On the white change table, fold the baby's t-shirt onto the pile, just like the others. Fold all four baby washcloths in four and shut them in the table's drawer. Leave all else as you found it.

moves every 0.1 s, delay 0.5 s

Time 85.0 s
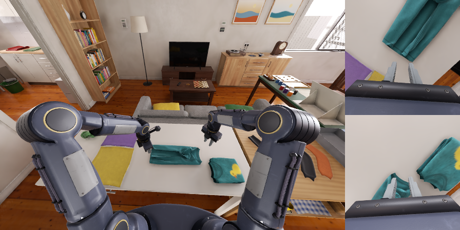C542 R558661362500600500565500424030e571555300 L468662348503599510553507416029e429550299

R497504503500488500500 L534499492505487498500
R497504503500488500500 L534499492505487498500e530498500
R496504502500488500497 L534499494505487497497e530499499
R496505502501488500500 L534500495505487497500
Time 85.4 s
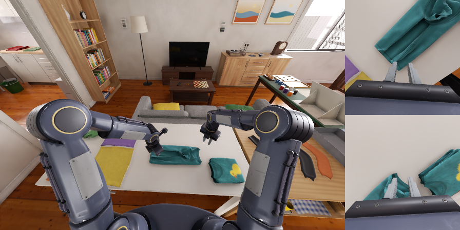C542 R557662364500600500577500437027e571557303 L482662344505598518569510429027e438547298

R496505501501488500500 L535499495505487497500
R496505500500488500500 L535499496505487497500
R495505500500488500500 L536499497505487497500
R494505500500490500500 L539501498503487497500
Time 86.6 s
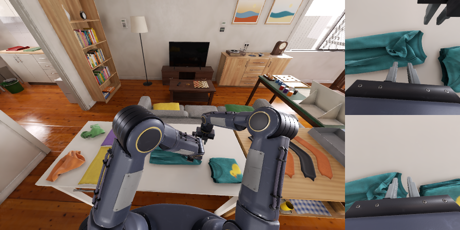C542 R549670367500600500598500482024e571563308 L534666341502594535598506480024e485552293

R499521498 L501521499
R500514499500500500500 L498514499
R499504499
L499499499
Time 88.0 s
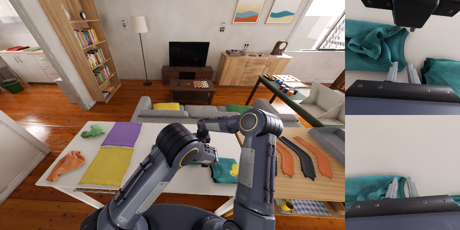C542 R547681367500600500600500494024e569569314 L545681342502593537600500494024e503565293

R497511498 L497509502
R498509498 L497508501
R498504498 L498504500
R499501499
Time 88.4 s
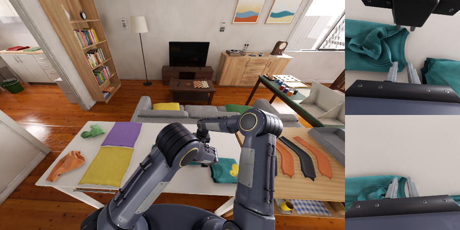C542 R546682367500600500600500494024e569569314 L545682342502593537600500494024e503565294

hold
hold
hold
R499500499 L499500500
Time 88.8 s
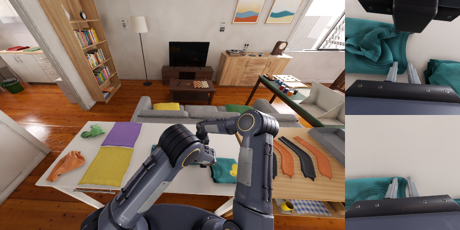C542 R546686366499600500600501494024e569571316 L544685343502593537600500494024e504567294

R499501499 L499501500
R499502499 L499502500
R499502499 L499502500
L499502500
R499502499500500500496 L499502500500500500496
hold
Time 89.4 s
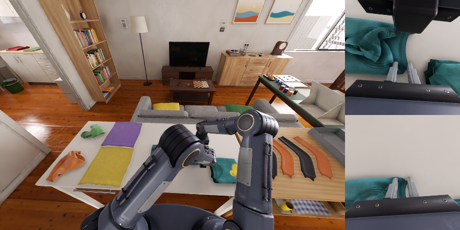C542 R546686366499600500600501494024e569572316 L544685343502593537600500494024e504568295

hold
hold
L499502500500500499500
hold
R500502499500500499497 L499501500500500499496
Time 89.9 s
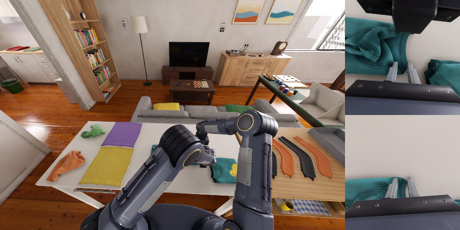C542 R546686367499600500600501494024e570572317 L544686343501593537600501494023e505568295

R499502499500500499497 L498501500
R498502499500500499496 L498502500500500500496
R498502499 L497502500
R497502499500500500492 L497502499500500500494
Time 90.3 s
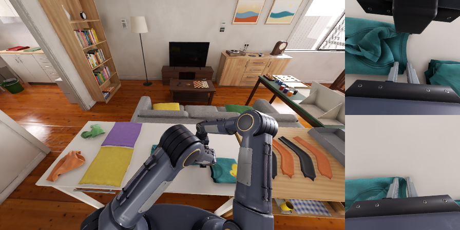C542 R546686367499600500600501494020e570572317 L544686343502593537600501494020e505568295

R497502499500500500492 L496502500500500499494
R498502499 L497502500500500499495
R496502499500500500495 L495502499
R495502499 L494502499
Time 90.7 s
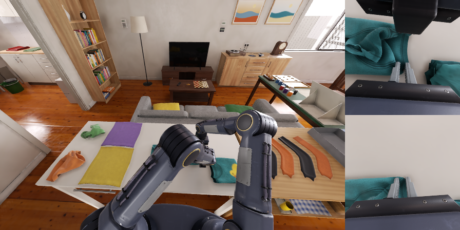C542 R545686367499600501600501494009e569572317 L543686343501593537600501494006e504568295

L495502500
hold
R498502498
hold
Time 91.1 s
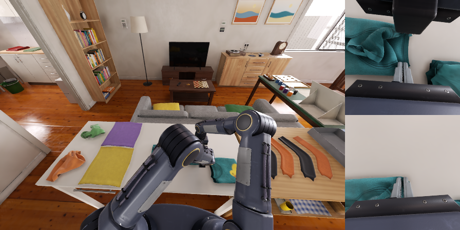C542 R544686367499600501600501494000e568572317 L543686343502593537600500494002e504567295

hold
hold
R499498499
R498497499500500500510
R498497498500500500507
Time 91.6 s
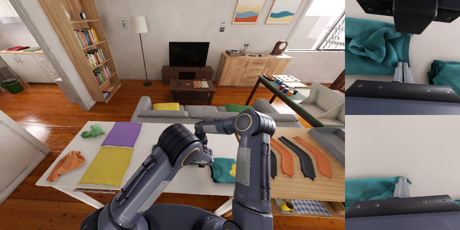C542 R543686367499600501600501494000e568572317 L542686343503593537600500494002e504567295

R499495498500500501517
R500495496500500502500
R501497494500500504522
R501498494500500504500
R501499495500500503500
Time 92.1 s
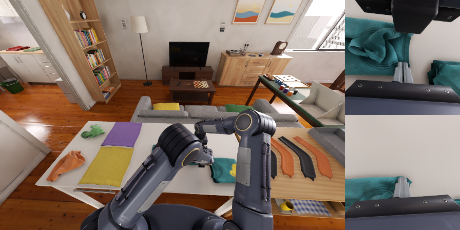C542 R543685366499600500600501494000e568571316 L542685343503593537600500494002e504567295

hold
hold
R499499499
hold
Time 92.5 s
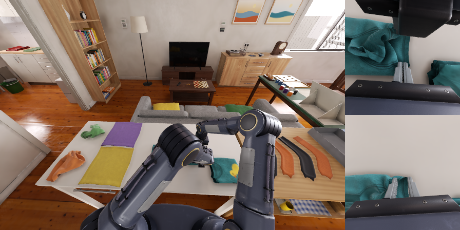C542 R544684365494600500600506494025e571570315 L542686343502593537600500494002e504567295

hold
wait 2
R497502499500500502500
R496504499500499504500
R497503499
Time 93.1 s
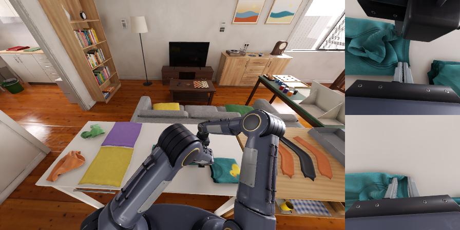C542 R544684364493600500600507494025e573570314 L542686343502593537600500494002e504567295

hold
hold
hold
hold
R499501499
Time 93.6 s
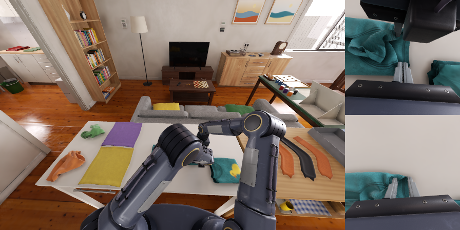C542 R543686364490599500599510495025e574572315 L542686343502593537600500494002e504567295

R499502499
R499503499
R499503499
hold
hold
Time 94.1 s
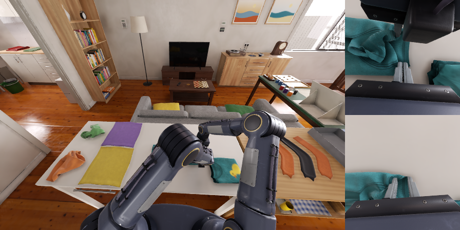C542 R543686364490599500599510495025e574572315 L542686343502593537600500494002e504567295

hold
R499502499500500500495
hold
hold
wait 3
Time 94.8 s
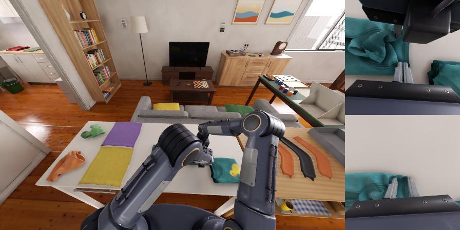C542 R543686364490600501599510495025e574572315 L542686344502593537600500494002e504567295

R498503499500500500496
hold
R497502499499500501496
R496502499
R497502499500500500493
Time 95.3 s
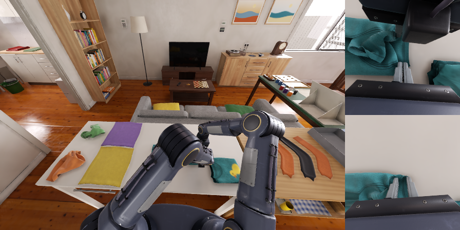C542 R543686364490600501599510495020e574572315 L542686344502593537600500494002e504567295

R496502499500500500493
R496502498500500500500
R496502499
R495502499
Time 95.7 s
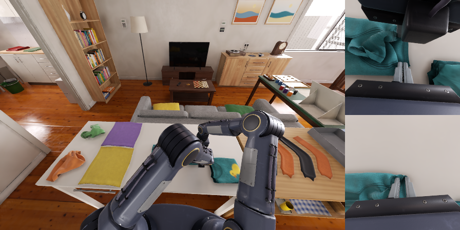C542 R543686364489599500599511494013e574572315 L542686344502593537600500494002e504567295

hold
hold
hold
hold
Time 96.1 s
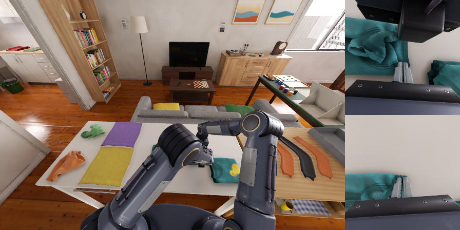C542 R541686364490599501599510494004e573572315 L542686343502593537600500494002e504567295

hold
R498500499 L497500499
R498497499500500499500 L496497499
R497493500500500498500 L496494499
R497489500500500498500 L496490499
R497487500500500498500 L497489499
R498488500500500497500 L497489499
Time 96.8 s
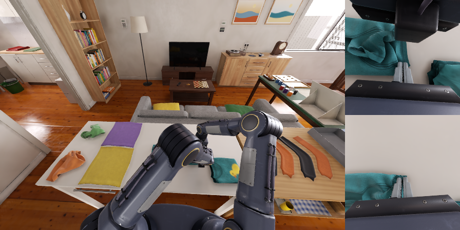C542 R541686364490599500599510495004e573572316 L542685343502593537600500494002e504567295

R498490500 L497491500
R498493500 L498493500
R498496500500501499500 L499496499
hold
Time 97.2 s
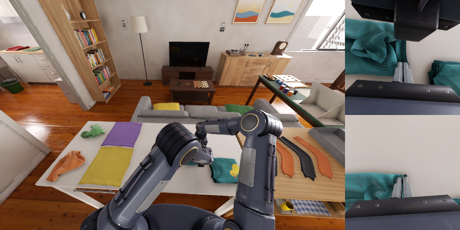C542 R540683364492600500600508494003e571569314 L541683343502593537600500494002e501564294

hold
hold
hold
hold
